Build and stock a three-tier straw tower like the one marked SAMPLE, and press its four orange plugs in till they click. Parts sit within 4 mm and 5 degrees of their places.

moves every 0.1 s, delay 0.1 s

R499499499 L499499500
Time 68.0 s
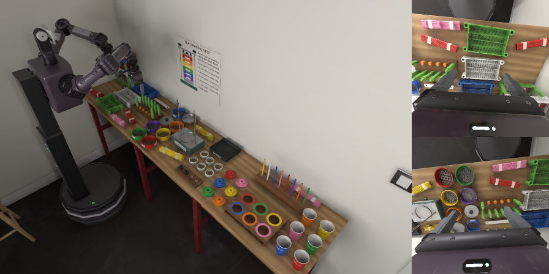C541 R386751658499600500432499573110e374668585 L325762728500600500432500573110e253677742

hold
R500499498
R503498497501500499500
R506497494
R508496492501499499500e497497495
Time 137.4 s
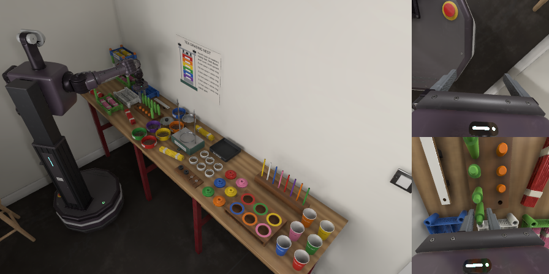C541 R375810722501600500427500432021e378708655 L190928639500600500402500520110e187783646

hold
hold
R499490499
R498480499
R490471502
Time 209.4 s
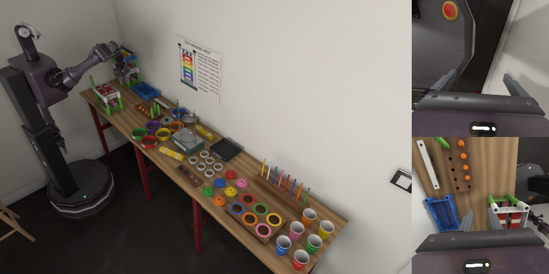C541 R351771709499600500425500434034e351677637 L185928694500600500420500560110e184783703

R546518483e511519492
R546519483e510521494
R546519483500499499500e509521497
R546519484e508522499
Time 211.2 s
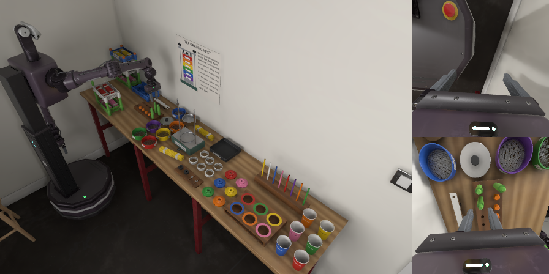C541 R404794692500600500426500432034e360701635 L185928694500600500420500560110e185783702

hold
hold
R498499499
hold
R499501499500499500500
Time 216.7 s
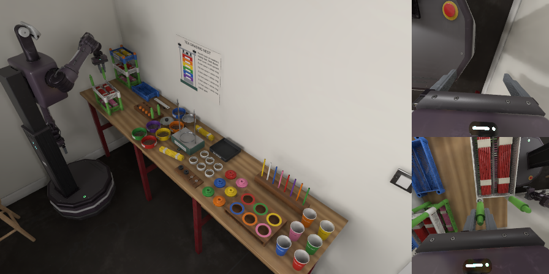C541 R298768750500600500424500435019e317680678 L185928694500600500420500560110e185783702

hold
hold
hold
R501500497
R502500497
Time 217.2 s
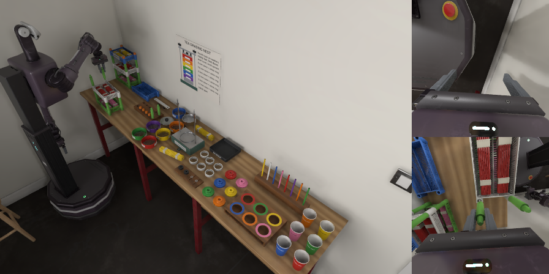C541 R298768750500600499423500436019e316681678 L185928694500600500420500560110e185783702

R502499497
hold
hold
hold
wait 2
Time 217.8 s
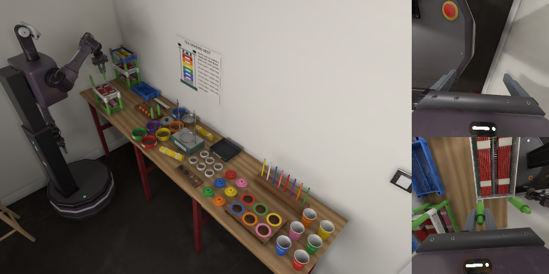C541 R298768749500600499423500436019e317680678 L185928694500600500420500560110e185783702

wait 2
R500500499
R500503500
R500506500
R500508500501500501500
R501508499
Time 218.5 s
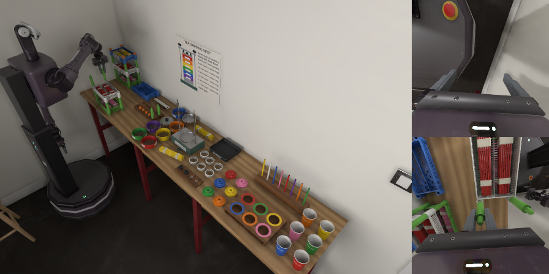C541 R298770750500600500423500436019e317681678 L185928694500600500420500560110e185783702

R501508498
R500508498
R500507498
R500506499
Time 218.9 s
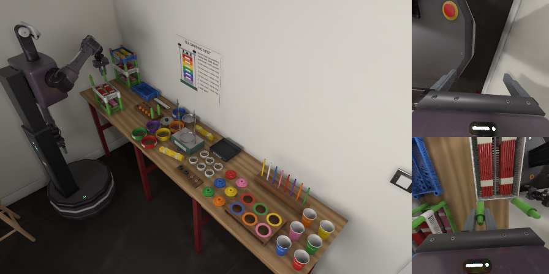C541 R298774750499600500423500436019e318684679 L185928694500600500420500560110e185783702

hold
R500501498
hold
hold
R500499498500500500510
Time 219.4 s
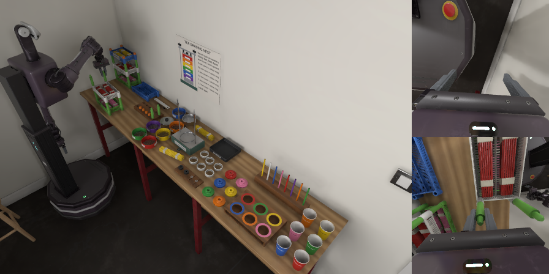C541 R298776750500600500423500436019e318685679 L185928694500600500420500560110e185783702

hold
hold
hold
R500498499
R500492499
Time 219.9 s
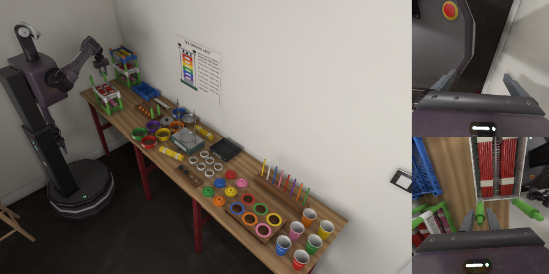C541 R298775750500600500423500436029e318685679 L185928694500600500420500560110e185783702

R500487498
R502487495
R506491490
R515498478
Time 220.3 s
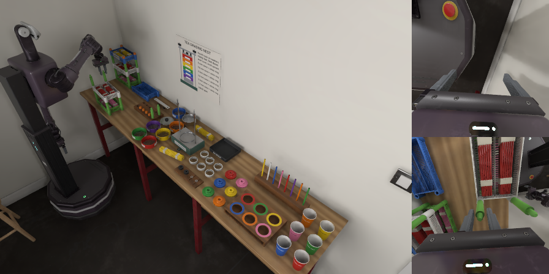C541 R298771749500600500423500436029e319682678 L185928694500600500420500560110e185783702

R525504467500499500505e531493477
R532507459e536493470
R534508457
R535509457
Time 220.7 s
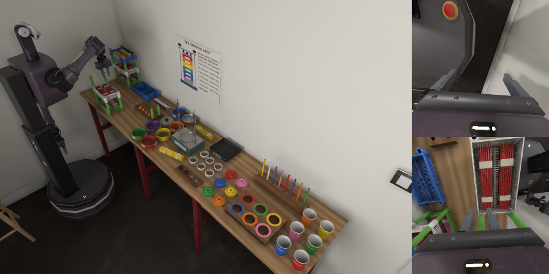C541 R308773737500600500424500435029e331679668 L185928694500600500420500560110e185783702

R536509459500499500500
R538509460e526500464
R539510461e522500464
R540510462
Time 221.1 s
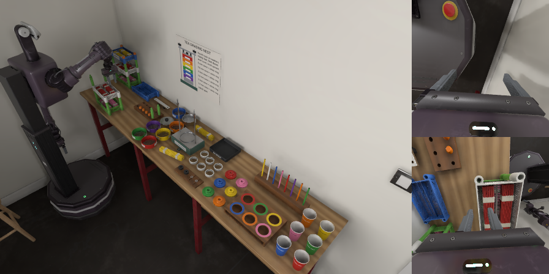C541 R325777720500600501424500435034e346680652 L185928694500600500420500560110e185783702

R541510463499499500500
R542510465e519514465
R543510466
R544510467
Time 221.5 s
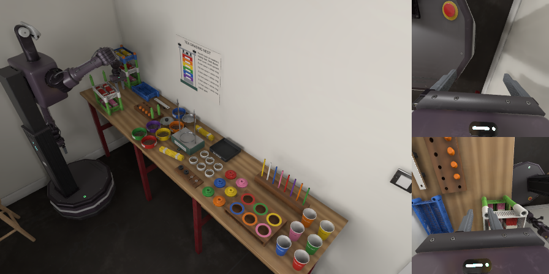C541 R343781704499600500425500434034e355683636 L185928694500600500420500560110e185783702

R545510469500499499500e511516469
R546510471
R546510471
R547510473e505516480
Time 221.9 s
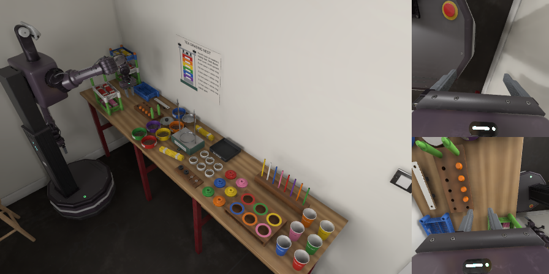C541 R363786691499600500426500433034e360689622 L185928694500600500420500560110e185783702

R547510475500499500500
R547510477
R545509479e503513497
R538508482
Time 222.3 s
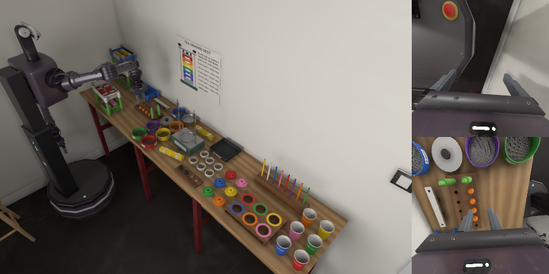C541 R385791680499600500426499432034e362695615 L185928694500600500420500560110e185783703

R531506487
R521503492500499499500
R511501495
R504499498
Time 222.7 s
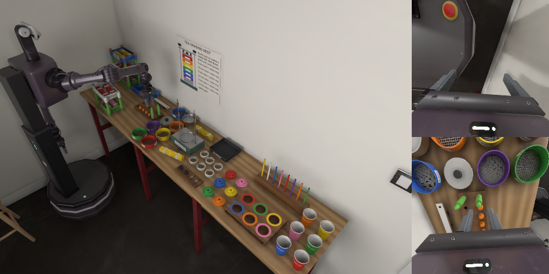C541 R399794674499600500427499432034e363699615 L185928694500600500420500560110e185783702

hold
R499499500
hold
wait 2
R498499501
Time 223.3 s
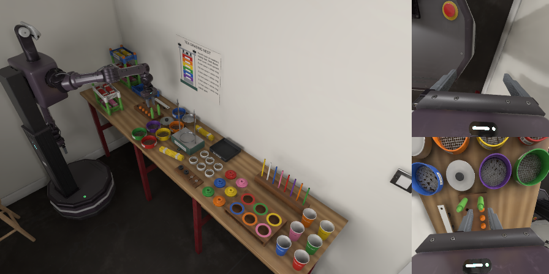C541 R401794674500600500427500432034e363699615 L185928694500600500420500560110e185783702

R497499501
R497498501
hold
R498499500
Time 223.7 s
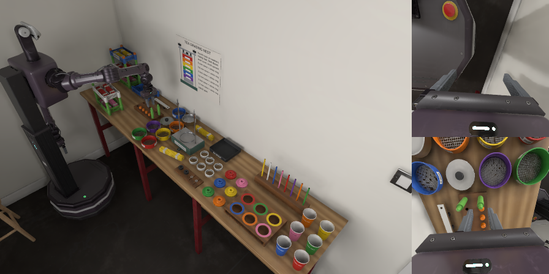C541 R400794674500600500427500432034e363699615 L185928694500600500420500560110e185783702

hold
R499501499
R499506499
R499512499500499500500e502512503
R499520499e502514504
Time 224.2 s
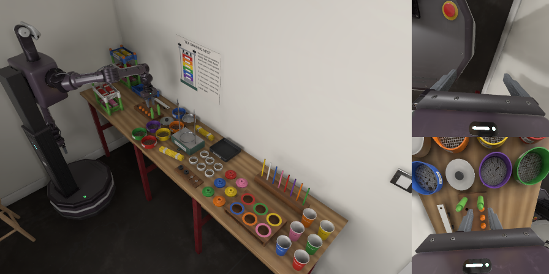C541 R400796674500600500427500432034e363699615 L185928694500600500420500560110e185783702

R499525498e502514505
R498524500e501514506 Le500500501
R498520500e501514505
R499514500
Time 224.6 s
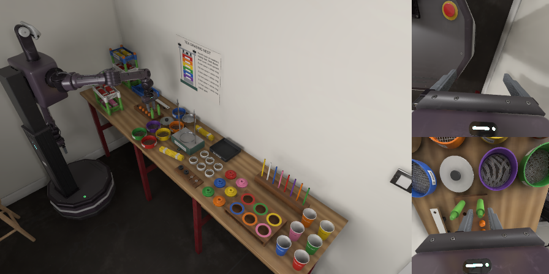C541 R400806674499600500427499431034e364706617 L185928694500600500420500560110e185783702

R499508500
hold
hold
R499499499500500499466
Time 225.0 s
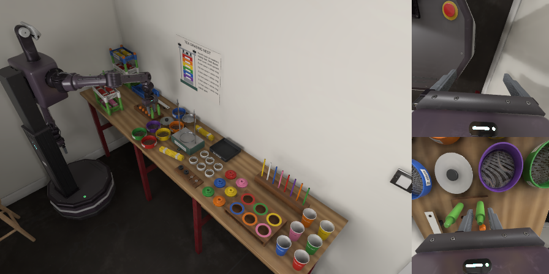C541 R400810674499600500427500431034e364708618 L185928694500600500420500560110e185783702

R499499499
R499499500500500500500
hold
hold
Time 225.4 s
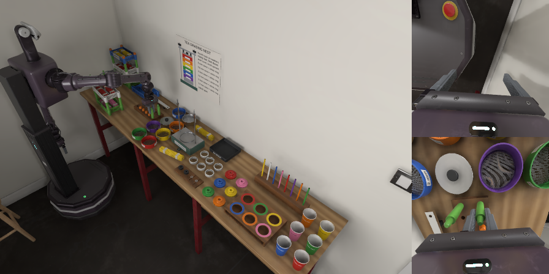C541 R400810674500600500427500431019e364708617 L185928694500600500420500560110e185783702

hold
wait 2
R499490499
R498481499
R494470500
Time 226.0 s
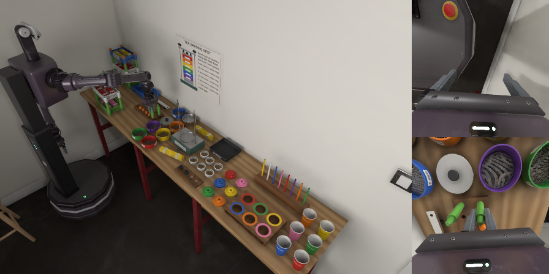C541 R400808674500600500427500431019e364708617 L185928694500600500420500560110e185783702

R488462502
R478459504
R467461506500501500500
R459467508e497484493
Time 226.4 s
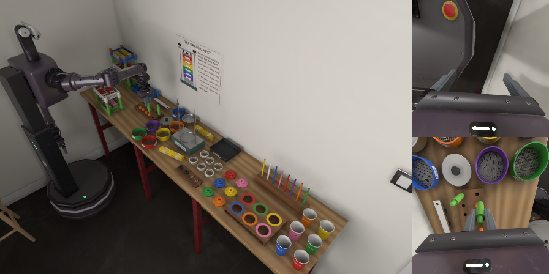C541 R393792675500600500427501431019e363703612 L185928694500600500420500560110e185783702

R455471509e497483498
R452475510499501500500e497483501
R451479510500502501500e496482503
R450481510e496483506
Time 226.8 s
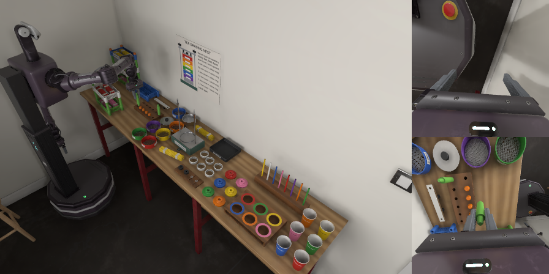C541 R374780679501600500426501433019e362696608 L185928694500600500420500560110e185783702

R449483510500501501500e496483509
R449484510e496483513
R449486511500501500500e494479516
R448487511e494480519
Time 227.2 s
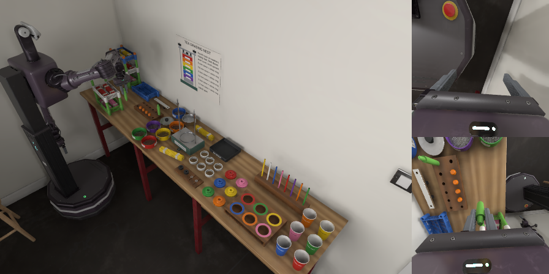C541 R352773684500600500425500434019e360688611 L185928694500600500420500560110e185783702

R448488510500501501500e494485521
R448489510500501501500e492482524
R449491510500501501500e488479527
R454493509500501500500e489483526
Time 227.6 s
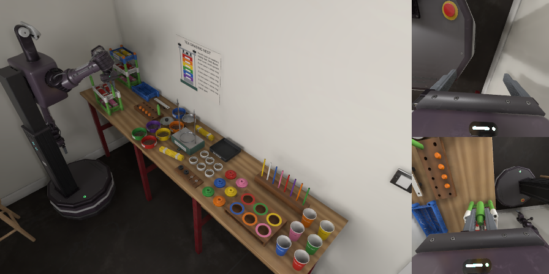C541 R329768688500600500424500435019e356680620 L185928694500600500420500560110e185783702

R460495508500501500500e492491524
R470497506e494495519
R480499504e496497513
R490502501e498500508
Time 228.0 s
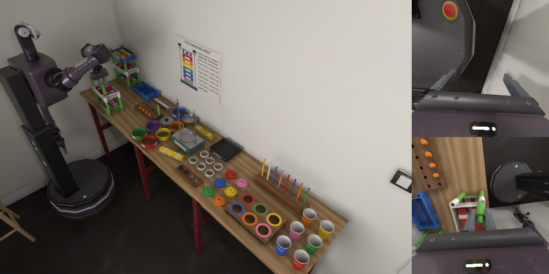C541 R314767691501600500423500436019e352674631 L185928694500600500420500560110e185783702

R496505499e501502504
R499504499e501502502
hold
hold
